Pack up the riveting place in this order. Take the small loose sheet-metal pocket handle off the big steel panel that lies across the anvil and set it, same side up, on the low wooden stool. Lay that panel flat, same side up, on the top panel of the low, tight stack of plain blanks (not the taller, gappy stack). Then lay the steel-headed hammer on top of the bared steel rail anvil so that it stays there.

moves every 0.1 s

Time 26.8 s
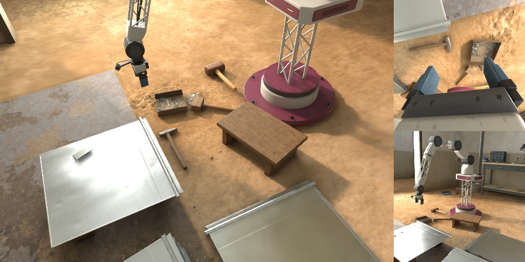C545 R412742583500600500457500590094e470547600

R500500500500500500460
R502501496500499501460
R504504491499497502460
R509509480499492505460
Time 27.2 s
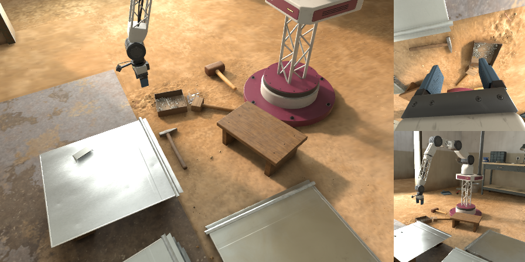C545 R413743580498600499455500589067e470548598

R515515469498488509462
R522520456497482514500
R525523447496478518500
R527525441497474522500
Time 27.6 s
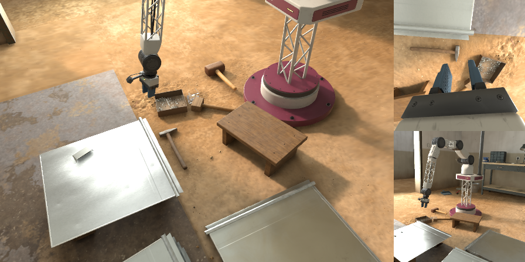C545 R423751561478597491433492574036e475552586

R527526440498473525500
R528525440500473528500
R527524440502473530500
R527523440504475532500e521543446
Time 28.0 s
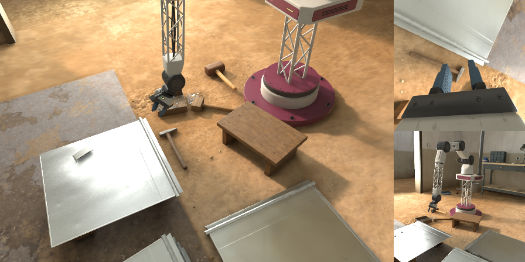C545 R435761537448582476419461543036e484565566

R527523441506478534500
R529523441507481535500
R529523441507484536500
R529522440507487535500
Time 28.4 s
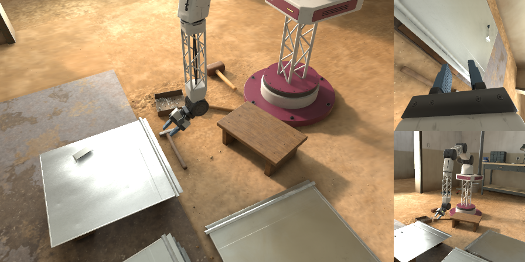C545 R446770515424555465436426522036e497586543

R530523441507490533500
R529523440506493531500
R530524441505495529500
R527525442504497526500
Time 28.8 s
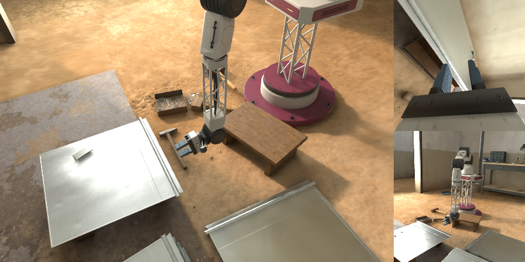C545 R461780488411517459477403509036e515613525

R522527445504499522500
R514528450504499517500
R507529456505499510500
R502526465505499505500
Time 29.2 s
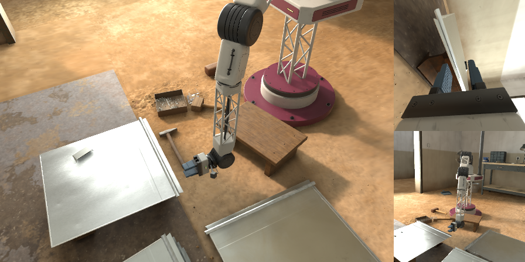C545 R467791471409501458497400504036e530637516

R498519477504499503500
R498511488503499501500
hold
hold
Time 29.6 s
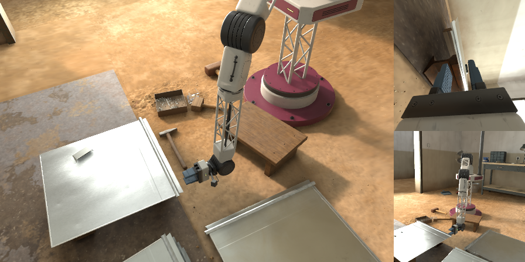C545 R467796464410500457500400500036e532644516

R499500500
hold
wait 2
R497500498
R492500496
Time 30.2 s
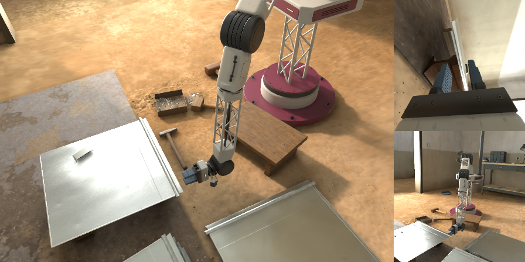C545 R466796464410500457500400500036e532644516

R485500494
R479500491
R475500489
R475501490
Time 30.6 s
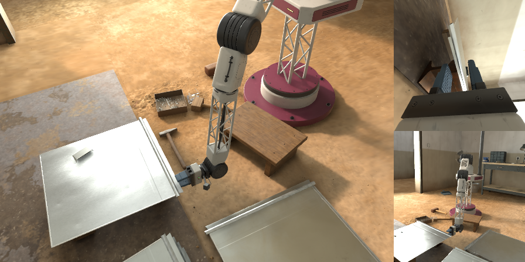C545 R458796460410500457500400500036e529646517

R478500491
R483499493
R488500496
R491500497
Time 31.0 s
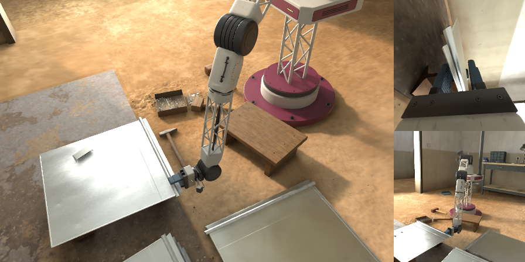C545 R450796457410500457500400500036e526648519

hold
R499500499
R500500499500500500464
hold
hold
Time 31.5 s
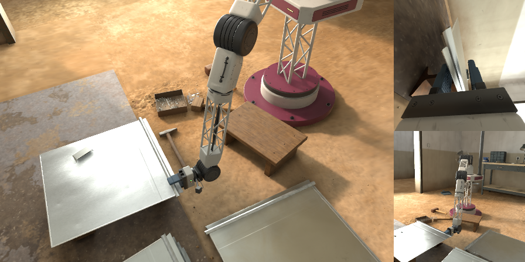C545 R450796456410500457500400500033e526649519

hold
hold
hold
hold
R503500500
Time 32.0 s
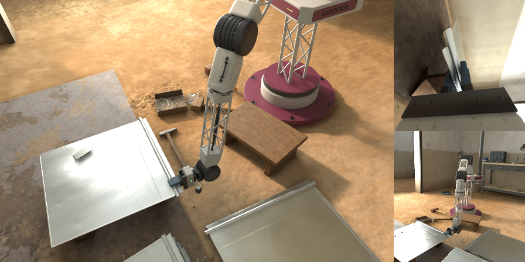C545 R450796456410501457499400500009e526648519

R507500499
R514500498
R521500497
R529500496
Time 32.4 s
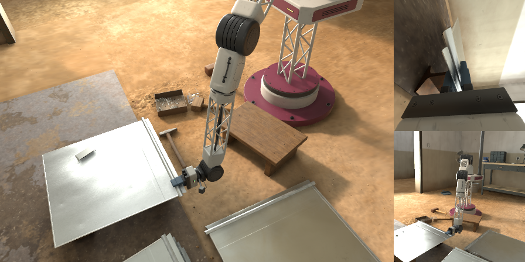C545 R455796456410501457499400500009e529647517

R535500496
R541500495
R544500494
R542500494
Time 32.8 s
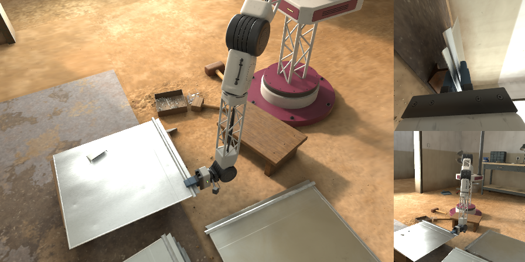C545 R471796455409501458499400500009e538645512

R538500495e521496484
R532500495
R524500496
R517500497
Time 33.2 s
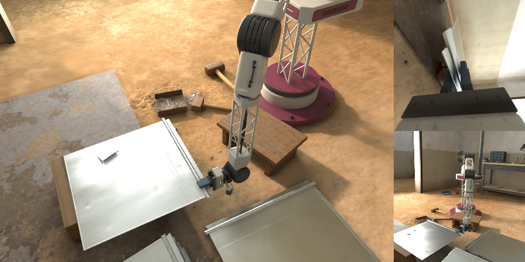C545 R484796453409501458499400500009e547644506

R510500499
R505500499
hold
hold
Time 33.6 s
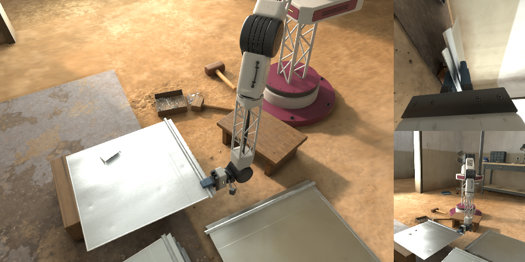C545 R487796453409501458499400500009e548643505

hold
R501500499500499501536
hold
hold
R501500500
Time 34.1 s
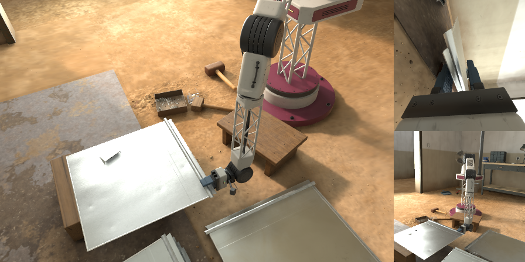C545 R487796453410500457500400500040e548644505

hold
hold
R501500501501500497540
R503499502503500491540
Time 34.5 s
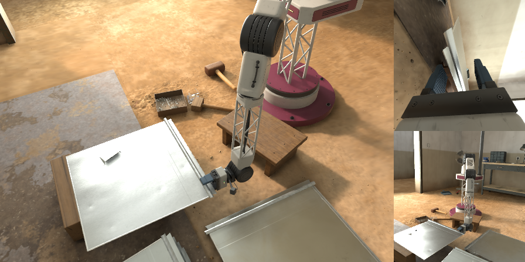C545 R487796453410503457497400498066e548643505

R506498502506500485536
R508498503509500479500
R510498504511500475500
R511497504511500474500
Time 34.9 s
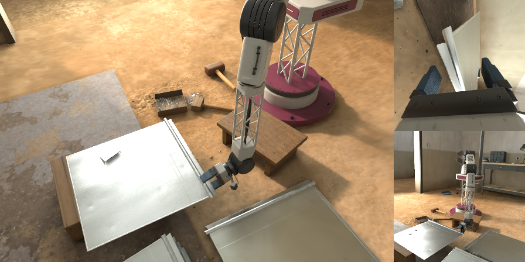C545 R491795455416536460468407484088e547627502

R512496505511500474500
R512493505511500474500
R511484504511499477500
R508473503510497482500
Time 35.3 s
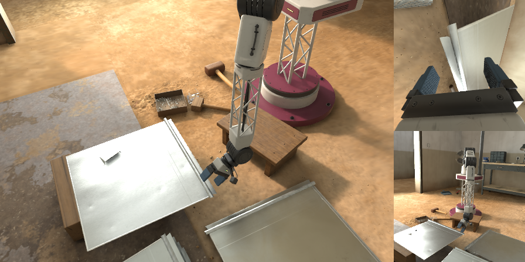C545 R496791457433567468440426470094e544606501

R500464504508495485500
R490460506506493487500
R476466510504492485500
R462480515502492483500
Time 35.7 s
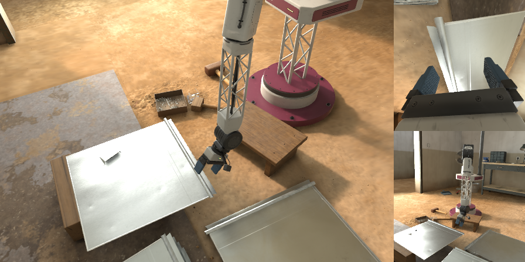C545 R492777459449580468432440458094e536585506

R452491521502493483500
R450498523503494485500
R449499522504496487500
R448501524506497490500
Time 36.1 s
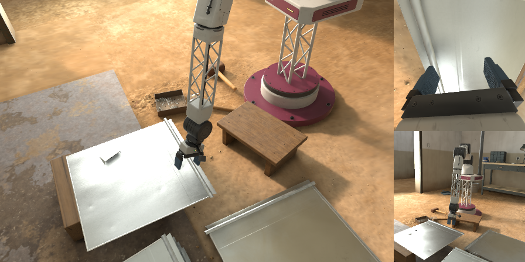C545 R469775468472591470424460449094e517581520

R446500525508498493500e472508533
R446500525509498494500e480513534
R446500524509497494500e480515531
R447501525509496494500
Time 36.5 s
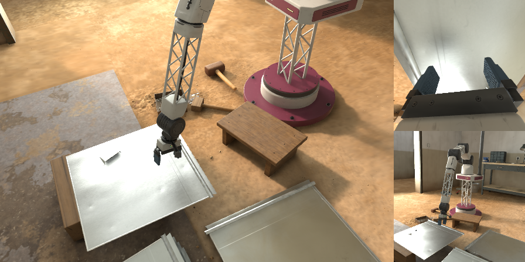C545 R446775478482597482423474441094e506586533

R446500525508496494500
R446500524508497494500
R446500524507497494500
R446501524507496494500
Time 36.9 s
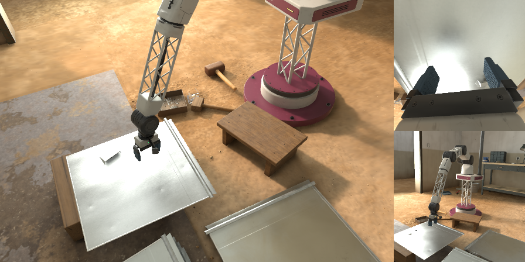C545 R422776487491599492425488435094e494593542

R446502524506496494500
R446503523505496494500
R447505524504497495500
R446507523503497497500
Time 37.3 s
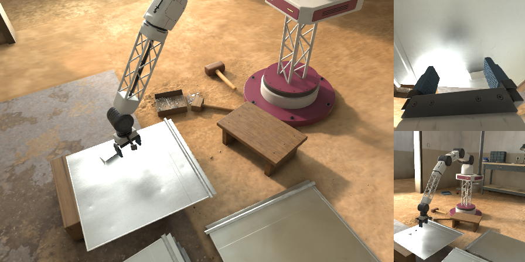C545 R402777495498600499428498431094e484605551

R446509523501497498500
R446510523500497499500
R447510522500498500500
R452509520500498501500
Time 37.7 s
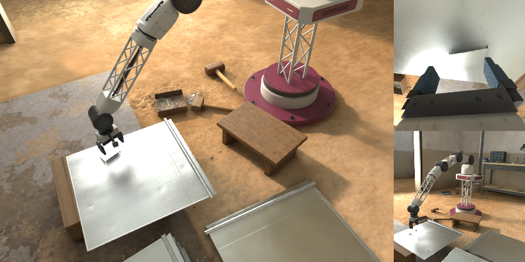C545 R376781504501600500431501428094e477623560

R461508516
R472505511
R484503505
R493501502
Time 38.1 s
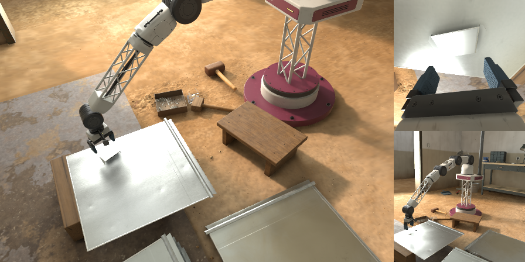C545 R366783508500600500431500427094e475636566

hold
hold
hold
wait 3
R501501499
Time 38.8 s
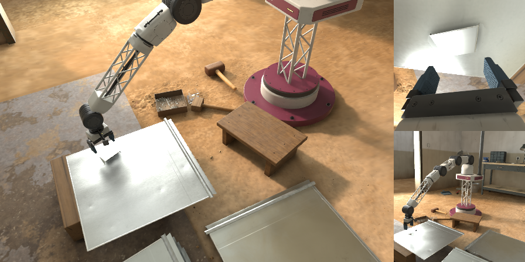C545 R366783508500600500431500427094e475637566

hold
hold
hold
R501504498
R502509497
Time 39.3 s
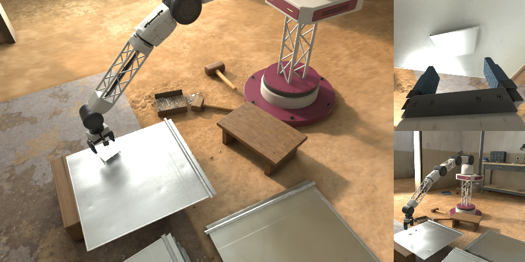C545 R366784508500600500431500427094e475637566

R505517496
R506521495
R507522494
R505517494
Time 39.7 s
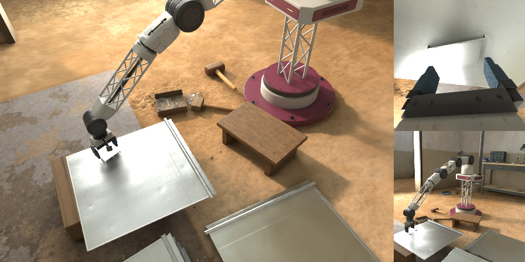C545 R368792506500600500431500427094e477646566

R504513496
R503511498
R501506498
hold
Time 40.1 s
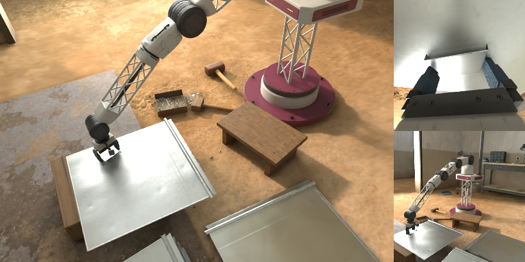C545 R370796505500600500431500427094e479652565

R500500500
R500500501500501500496
hold
R500500500500500500496
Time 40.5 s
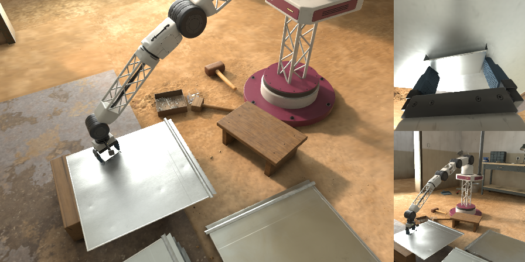C545 R370796505500600500431500428094e479652565

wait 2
R500500500500500500496
hold
R500500500500500500496
R500499500500500500505
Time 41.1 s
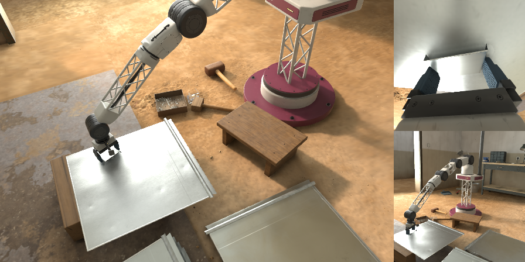C545 R370796505500600500431500428092e479652565

R501495500
R502489500
R503480500
R504475501
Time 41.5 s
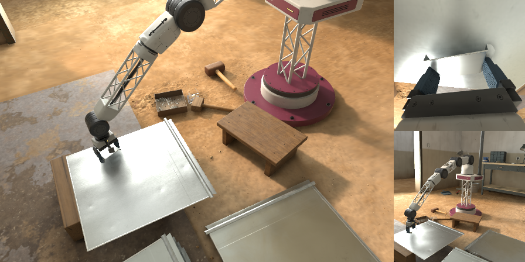C545 R371792505500600500431500428091e478644564

R503477500
R503485500
R502493500
hold
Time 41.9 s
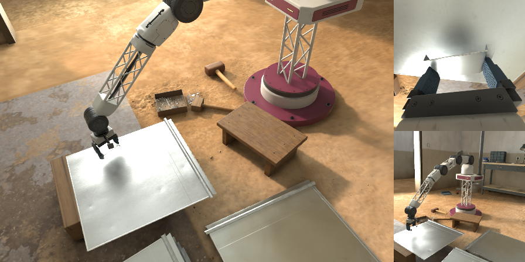C545 R372784505500600500431500428091e476634563

hold
hold
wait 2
R500500501
hold
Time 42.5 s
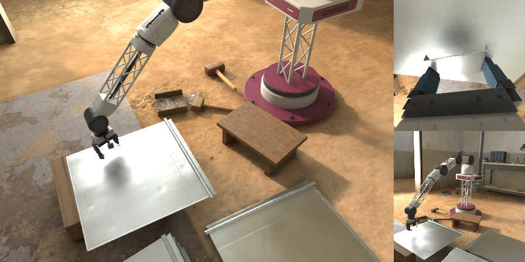C545 R372785505500600500431500428091e476634563

R499500501
hold
hold
hold
R507498501
